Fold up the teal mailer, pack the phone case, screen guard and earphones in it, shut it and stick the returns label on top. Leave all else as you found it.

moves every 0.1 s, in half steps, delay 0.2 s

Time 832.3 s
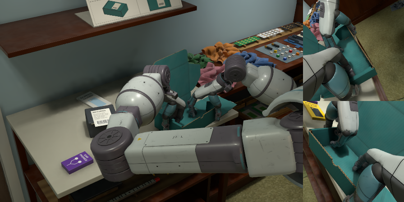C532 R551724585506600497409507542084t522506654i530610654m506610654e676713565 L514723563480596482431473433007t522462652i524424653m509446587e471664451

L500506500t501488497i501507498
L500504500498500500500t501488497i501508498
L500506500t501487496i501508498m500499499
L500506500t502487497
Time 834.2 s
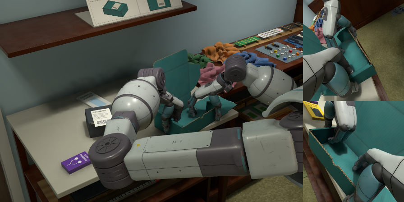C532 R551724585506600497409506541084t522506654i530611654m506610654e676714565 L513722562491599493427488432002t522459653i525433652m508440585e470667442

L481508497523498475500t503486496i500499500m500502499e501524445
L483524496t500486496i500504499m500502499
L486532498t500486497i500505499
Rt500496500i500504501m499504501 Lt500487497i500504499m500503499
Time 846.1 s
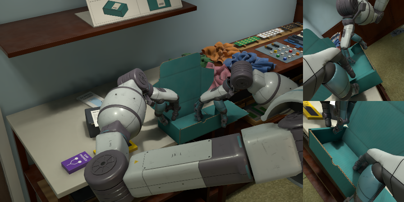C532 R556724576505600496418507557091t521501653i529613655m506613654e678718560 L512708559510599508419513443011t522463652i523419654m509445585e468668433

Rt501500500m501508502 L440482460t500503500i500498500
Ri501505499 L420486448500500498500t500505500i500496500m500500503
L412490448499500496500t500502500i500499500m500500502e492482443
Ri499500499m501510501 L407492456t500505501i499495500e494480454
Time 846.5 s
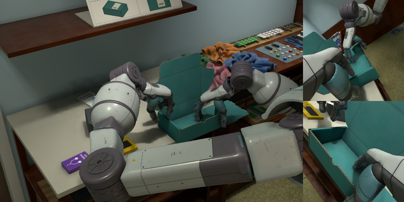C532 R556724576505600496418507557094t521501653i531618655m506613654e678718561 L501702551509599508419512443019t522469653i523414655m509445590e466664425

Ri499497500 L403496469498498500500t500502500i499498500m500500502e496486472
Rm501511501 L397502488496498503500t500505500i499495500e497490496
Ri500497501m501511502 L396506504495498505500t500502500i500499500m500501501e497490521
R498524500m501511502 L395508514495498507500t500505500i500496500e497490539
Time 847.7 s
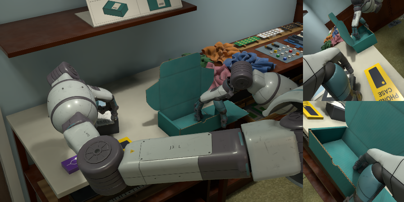C532 R556724576505600496419507558092t522501653i529613655m506613654e678718561 L450703548503600503421504439039t521483653i521401655m509446593e465658432

Ri500502500m501515501 Lt519490501i500487499m499499507
Ri500502500m501516501 Lt551467493i504463493m498487538
Lt566439474i507443481m496434562
Lt549419453i514438468m498381536
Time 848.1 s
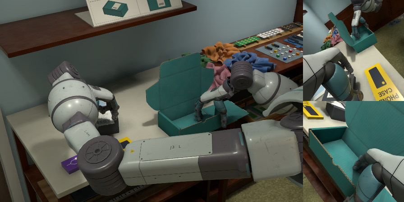C532 R556724576506600496419507558092t521501653i530614655m506613654e678718561 L450703548503600503421504439037t541474654i522387654m508445604e465658431

Rm501517501 Lt504416442i511458472m500379495
Lt485444459i509479483
Lt482473480i504493492m501473479
Rm500518501 Lt491492495m500493493
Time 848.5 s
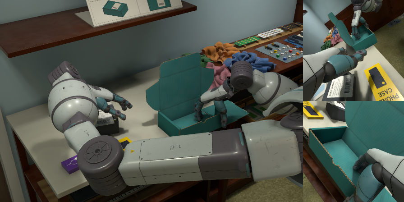C532 R556724576506600496419507558093t521501653i530614655m506613654e678718561 L451703548503600503421504439042t589388602i534327624m506325639e465658431

L497506508502502498500t495496498
L503518540507506489500t496498500
L514532573512510482500t498500501
Rm501518500 L533536576513508480500
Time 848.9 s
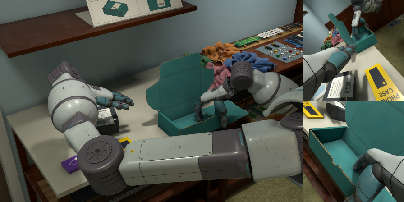C532 R556723575506600496419507558093t521501653i530614655m505614655e678718561 L451703550506600505420508441034t574372591i537323619m506311626e466659435

L548530556512504482500
L551520519509502489500e505522491
Rm500520500 L546512486505500493500
L536506457
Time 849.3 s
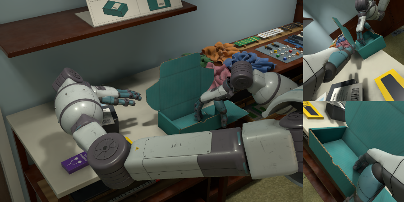C532 R556724576506600496419507558093t521501653i530614655m506614654e678718561 L461709562519597513419523446035t573372592i537323619m506311626e470666443

L532506441
L536506437i501499500
L546504441500500498500t500499500e494498416
Rm500510501 L564502453502494498500i503499500e495494418
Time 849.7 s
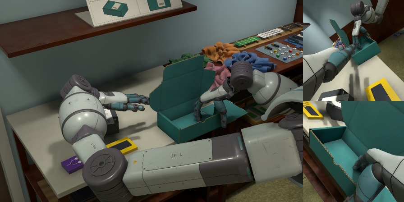C532 R556724576505600496418506557097t521501653i530615655m506623654e678718561 L470710551519597514420524445035t573372592i535323619m506311626e468668427

Rm500506502 L580502465502486498500e499494419
Rm500504502 L588502482500478498500t500500499i504500500e501494431
Rt501500500m500502503 L587500502500472500500t501500500i504499499e501492449
Rm500500502 L582504521500468500500t499500500i501500500e502496467
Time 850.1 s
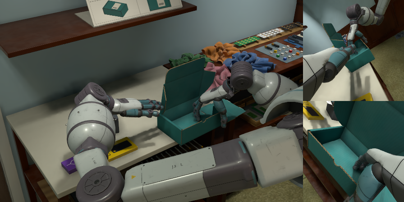C532 R556724575505600497418506557098t521501653i530615655m506625654e678718560 L485709542518597516427524436034t573372592i538323620m505312627e467666410

Rm500498502 L572502537500466498500i499500500m503497497e501498492
Rm500496502 L548502552502468498500e500502512
Rm500495502 L526500557502474500500m500498497e498502527
Rm500493502 L509500537500484500500m499498497e497496519
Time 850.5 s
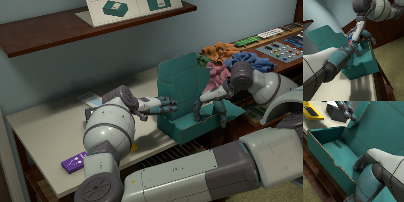C532 R555723576505600497418506557098t522501653i530615655m506624655e678718560 L500709547515597519443524422035t572372592i538323620m507311627e467665406

Rm499492502 L503500504498492498500e499496494
Rm499491502 L500496458495498497500
Rm499490502 L503494421493500495500m498500499
Rm499489502 L500492423493498493500m498500501
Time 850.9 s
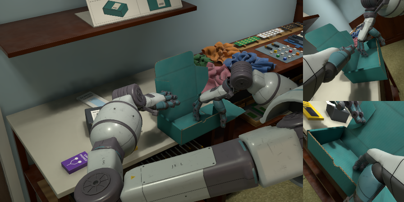C532 R555724576504600497418505557097t522501653i530615655m506622654e678718561 L502709549513597519451523416036t572372592i538323620m508309624e467664406

Rm500488502 L498492442491496493500m498501501
Rm500486501 L508492456485492492500
Rm500485501 L519492461481486493500m500501501e499472476
Rm500484501 L533490461479482491500e498470482
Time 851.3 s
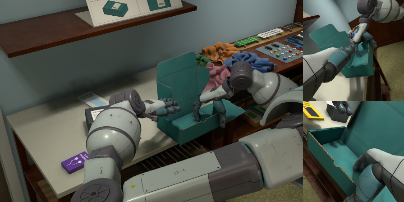C532 R555724576504600497418505557097t522501653i530615655m506621654e678718560 L503706535517598513456520413035t572372592i538323620m505310625e467659394

Rm500483501 L539486462476478489500m501500501
Rm500483501 L540488470476476489500
Rm500484501 L536490481476478489500
L538490495476476489500
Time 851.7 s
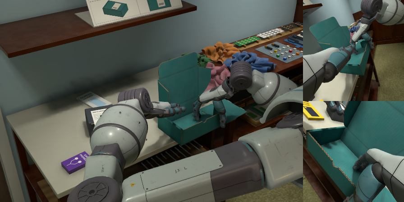C532 R555724576505600497418506557092t522501653i530614655m506613654e678718561 L511704526523597500471507404035t572372592i538323620m506310625e467654391

Rm500490502 L539490507476474489500m500500499
Ri500501500 L542488514478472489500
Rm500491502 L541488519478472489500m500500499
Rm500492502 L539488521478472489500
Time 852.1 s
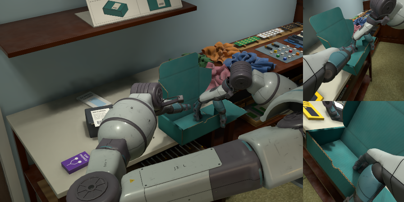C532 R555724576505600496418506557092t522501653i530614655m506612654e678718561 L520701525532594489490492401035t572372592i538323620m506310626e466654396

Rt499501500 L539490523476472489500m500500501
Rm500493502 L538488525476472489500
Rm500494502 L538488527478472489500e496502559
L537488531478474489500m500501500e496500561
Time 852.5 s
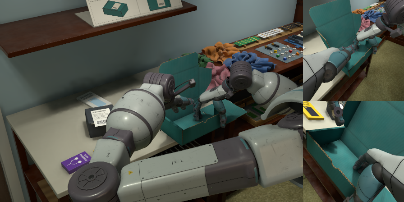C532 R555724576505600497418506557092t521501653i530615655m506612654e677718561 L529698529543588481510475404035t572372592i538323620m506310625e465656408

Rm500495502 L533488534478474489500
Rm500495501 L531490536476472489500
Rm500496501 L530494538479472491500
L523504533485480494500
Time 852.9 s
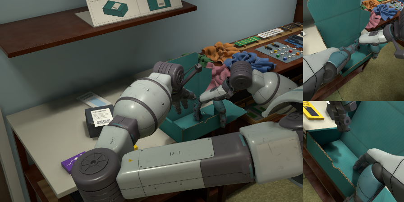C532 R555724576505600497418506557092t521501653i530615655m506613655e678718561 L537695535554581477527457414035t572372592i538323620m506311626e465657422

Rm500497502 L512518527489488495500
L505534520494494497500
Rt501500500m500497502 L502546516498496498500
Rm500498502 L498562514
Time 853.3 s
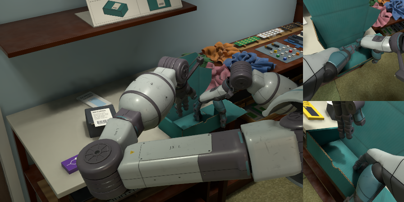C532 R555724576505600496418506557092t521501653i530615655m506613654e678718561 L541698541560576476534449421035t572372592i538323620m506311625e466660430

L498574514e506524499
L499568508498500498500
Rm500499502 L498550502495500497500
L499536496493500495500
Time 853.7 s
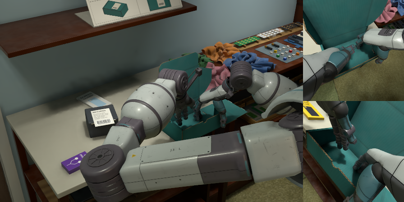C532 R555724576505600496418506557093t522501653i530615655m506613654e678718561 L541711543561576476534447422035t572372592i538323620m506311625e467665431

R504524499 L501530492489500493500m498501502
R502516502m500499502 L501528496m495501502
R502506500493502493500t500498500i500502500m500500502 L500524500487502492500m494502504
R513494492501502504500m500500502 Lm494505506
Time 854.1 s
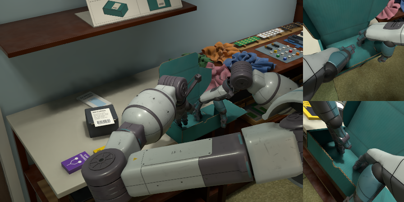C532 R556723575505600496418506557094t522501653i530615655m506615655e678718561 L541714542561576476535448422037t572372592i538323620m513307621e468666430

R526480484510502517500t500497500m500500501 Lm493503504
R532454485515498522500t500497500i500502500m500503499
R533436493513492522500i500502500m500503498e563484501 Lm491504504
R537430507511484519500t500497500i500503500m500504498 L500520502m490506506
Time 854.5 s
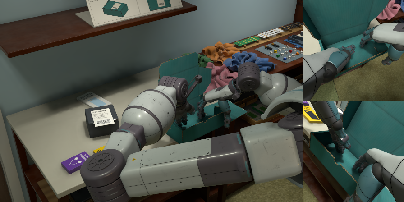C532 R559720573497600501419497558097t522499653i530617655m506616657e683719559 L541715542560577477536449422036t572372592i538323620m513308623e467666429

R543434522506478513500t500499500 Lm490506507
R552454543501474504500 Lm489506507
R561478564495470495500m501500500 Lm488506507
R565492578492466489500i500499500m500499500 Lm487507508
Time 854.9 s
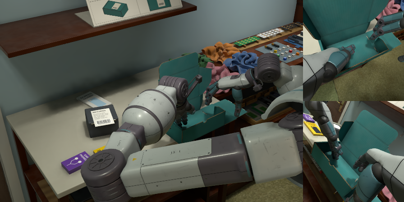C532 R569704576485599507412483544104t522496653i530620655m506620654e702710562 L541715543560577477535449421036t572372592i538323620m512308623e467666429

R566494582492464487500t500501500 Lm487507508
R568494580492464487500t500503500i500498500 Lm486508508
R568494580492466487500t500501500i500499500m500499500 Lm485508508
R566496580492466485500t500502500i500498500m500498500
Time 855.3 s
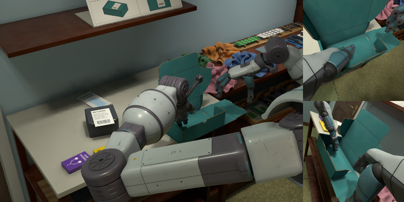C532 R584702592492600500402493520102t522497653i530619655m506620654e716695568 L541714543560577478535450421036t572372592i538323620m510309624e467666429

R566496580492466485500t499500500i500499500 Lm485509509
R565496578492466485500 Lm485509509
R560496572492468487500
R535498548495480493500 Lm485510509
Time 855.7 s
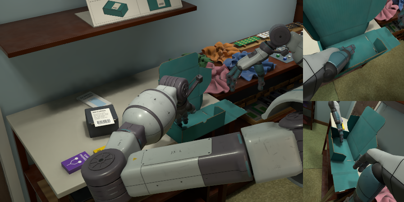C532 R600701608503600494400503494099t521498653i530617655m506618654e719686572 L541714543559577478534450420035t572372592i538323620m508309624e467666429

R511502519
hold
hold
Lm485510509
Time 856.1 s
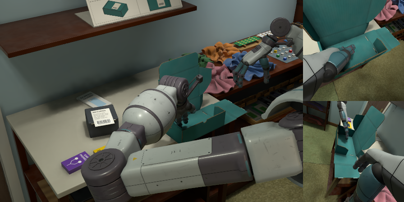C532 R605700613506600493401505485099t521498653i530617655m506618654e718684574 L541714543559577478534451420035t572372592i538323620m507310625e467666429

R496504503500500498500
Rt506503501i500504499m500501500 Lm485510510
Rt540526500i502517495m500511500
Rt568559485i504535486m500532497 Lm486511510
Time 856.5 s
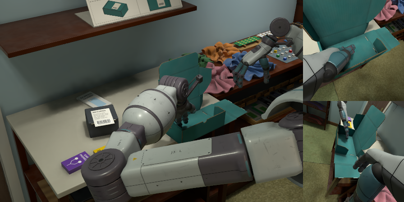C532 R605700613507599493401506485099t521498653i530617655m506618654e717684574 L541714543559577477534451420035t572372592i538323620m506310625e467666429

Rt566589461i506547475m500550488 Lm486509508
Rt525600443i505537475m501557474
Rt486578451i504523481m501540475 Lm486511509
hold
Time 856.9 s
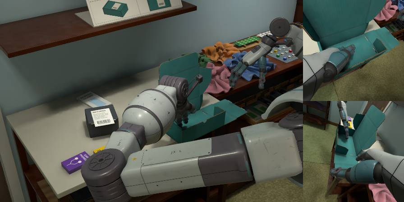C532 R605700613507599493401506485073t597566631i534659637m505659649e717684574 L541714543559577478534451420035t572372592i538323620m506310625e467666429

Rt484515491i501507492m500507493
Rt492505497 Lm485511510
R485512522494498499500 Lm486512511
R460528560482496498500m500501498
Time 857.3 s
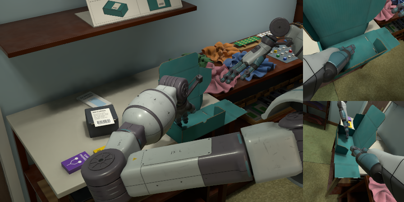C532 R605700613507599493401506485037t575626593i537676620m506690626e717684574 L541714543559577478534451420035t572372592i538323620m506310625e467666429

R441542587473494498500t499501500m500502497
R434544596471492498500t500501499m500501498 Lm486513512
R435548584475492497500m500499501 Lm486513512
R433554568479492497500
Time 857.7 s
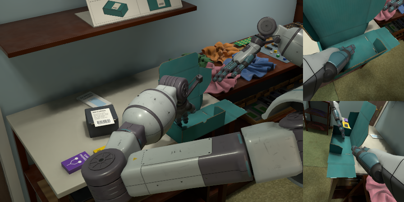C532 R595707628509597476402504480036t573627593i537677619m506691624e696686581 L541714543559577478534451420035t572372592i538323620m506310625e467666429

R431564540486494498500
R430574506494498499500
R434574479
R440560464 Lm486512511
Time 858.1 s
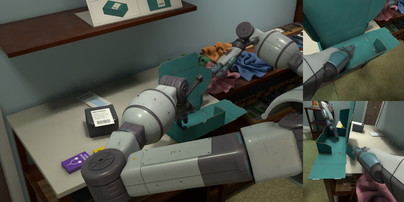C532 R580719636511593464403502475035t572628592i537677619m506690626e672686585 L541714543559578478534451420035t572372592i538323620m506311626e467666429

R446540459
R454526456
R481518464
R521512479
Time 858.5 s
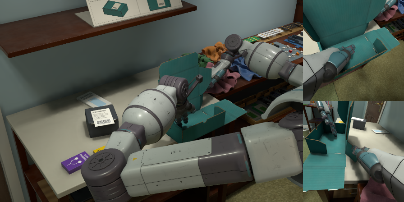C532 R569728627511593465403502475035t572628592i537677619m506690626e667692581 L541714543559577478534451420035t572372592i538323620m506310626e467666429

R555508490
R572504494 Lm486512511
R573502486i500501500e577504489
R565500471
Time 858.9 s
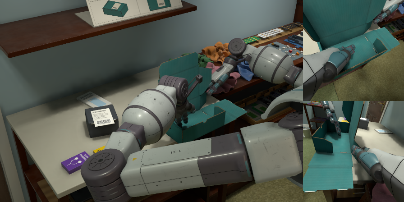C532 R576730624511593466403502476035t572628592i537677619m506690626e674695579 L541714543559577478534451420035t572372592i538323620m506310626e467666429

R552500454498500500500i501500501
R538504442496500503500
R517506433495500505500
R494510428493498507500i501500500
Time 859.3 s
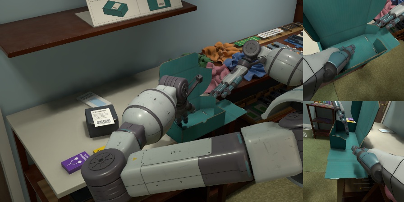C532 R589729616510593466403502476035t572628592i537678619m506690626e691697576 L541714543559577478534451420035t572372592i538323620m506310626e467666429

R472510431493500507500
R455510436495506507500
R442510445497510505500i501499500
R430508461498516502500i500499500
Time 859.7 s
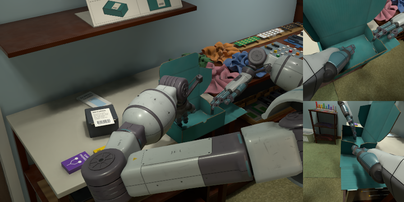C532 R586731599504592462403495478035t572628592i538678619m506689626e699704568 L541714543559577478534451420035t572372592i538323620m506310626e467666429

R437504480498514500500
R463502493498508500500m500501499
R486500500500504500500m500501498
R498498502
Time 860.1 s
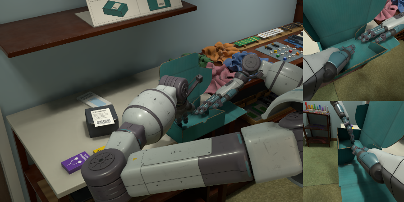C532 R575731593500592461401495486034t573628592i538677619m507689627e695707567 L541714543559577478534451420035t572372592i538323620m506310626e467666429

R512480498505498505500
R529452494508494513500 Lm487512511
R546440496513492518500m499500500
R553448505515492520500m499500501
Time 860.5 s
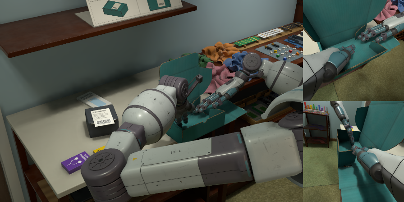C532 R577726592496593464402491485035t572628592i538677619m507689625e699707566 L541714543559577478534451420035t572372592i538323620m506311626e467666429

R560470510515494522500m499500500
R572500512515496520500e590490463
R586526510513496520500
R594538511513496520500
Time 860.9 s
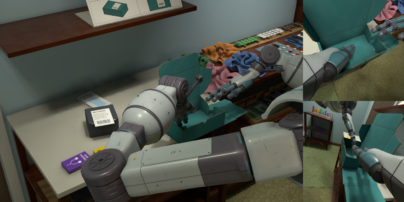C532 R590719594483595475405477479035t572628592i538677619m506689626e715704561 L541714543559577478534451420035t572372592i538323620m506310626e467666429

R576534508510496515500
R535518505
R505506503500500500500
hold
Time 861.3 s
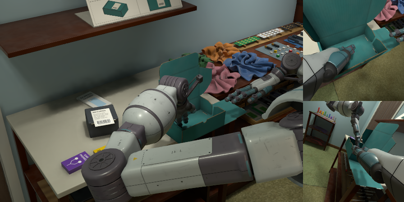C532 R605724595472594482409468475035t572628592i538677619m506689625e731703551 L541714543559577478534451420035t572372592i538323620m506310626e467666429

hold
Lm487512510
R498504502
R497504505
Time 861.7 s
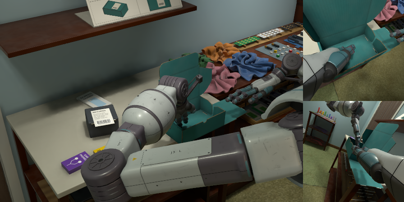C532 R604724595472594482409468475035t572628592i538677619m506689625e730703551 L541714543559577478534451420035t572372592i538323620m506310626e467666429

hold
hold
Lm487513511
hold
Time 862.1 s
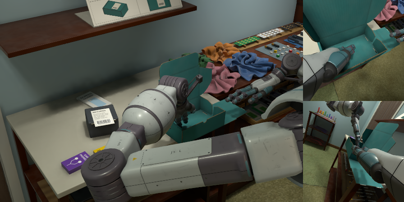C532 R604725595472594482408468475035t572628592i538677619m506689625e730703551 L541714543559578478534451420035t572372592i538323620m506311625e467666429

R502508500 Lm487513512
R522536483501498508500
R544568466504496514500
R553584458504496518500
R547586461502498518500 Lm487512511
R530594470498500518500
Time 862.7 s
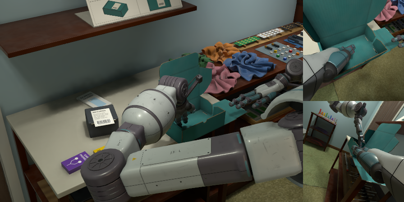C532 R610734591466593483411463473035t572628592i538677619m506689625e738707539 L541714543559578478534451420035t572372592i538323620m506311626e467666429

R509596481497500519500
R493582493496498517500
R480560505495500511500
R465532521
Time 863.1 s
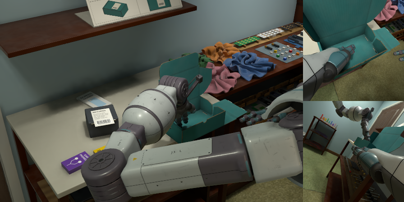C532 R615750585454587483417451473035t572628592i538677619m506689625e739715527 L541714543559577478534451420035t572372592i538323620m506310625e467666429

R454508533500500500500 Lm488513512
R456484532
R461466526501498496500
R469444526503496492500
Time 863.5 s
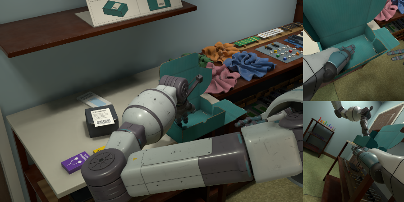C532 R609758588449584481420446473035t572628592i538677619m506689625e730721527 L541714543559577478534451420035t572372592i538323620m506310626e467666429

R472430532504494487500m500499502e489464568
R466422531506490483500
R461422524507488479500 Lm488512512
R459426508511490474500i499499502m500503497
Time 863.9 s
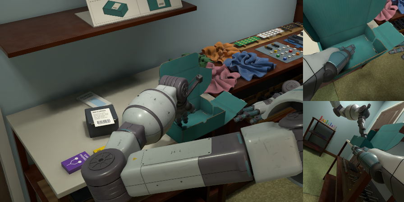C532 R601745595457588481418453469033t572628592i538677619m506687628e724715543 L541714543559578478534451420035t572372592i538323620m506311626e467666429

R463434495512494472500i500501500 Lm488512511
R477454493509498479500 Lm488511510
R490474497504498487500m498505494
R512486514503498492500m498508492
